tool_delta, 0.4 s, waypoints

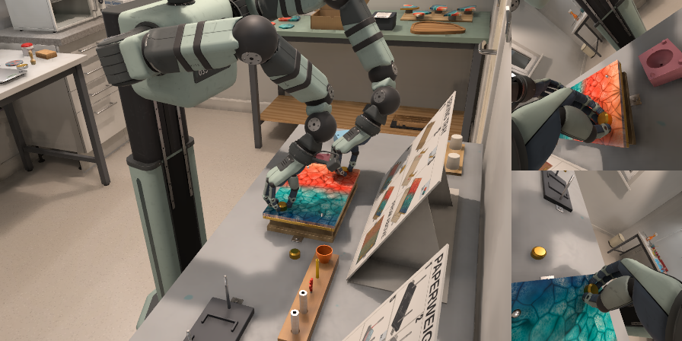R 20 635 948, -1 100 -1, -97 -1 -25, 16, tips 13 26 104, 18 53 105, 3 55 105, -10 49 102. L 184 634 1096, -1 100 -1, 97 1 24, 15, tips 12 -24 104, 17 -54 105, 2 -49 105, -10 -47 102. Base. Camera 700, -3 49 87, 100 7 0

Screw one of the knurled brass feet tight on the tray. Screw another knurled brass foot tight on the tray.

R499502500500498588485t501519493i499488496m501491496r500500500 L502499500501502589485t503481494i500513495m501505498r500500500 B500500500
